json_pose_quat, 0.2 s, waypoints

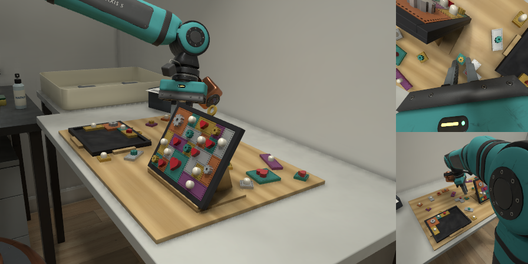R 535 -349 76, -30 -18 -94, -53 85 0, 18. Camera -31 -959 354, 68 66 -32, 70 -71 3
{"arm": {"position": [0.535, -0.349, 0.076], "rotation": [0.171, 0.274, -0.945, 0.047], "gripper": 0.018}}

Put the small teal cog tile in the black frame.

{"arm": {"position": [0.535, -0.355, 0.060], "rotation": [0.183, 0.257, -0.947, 0.052]}}
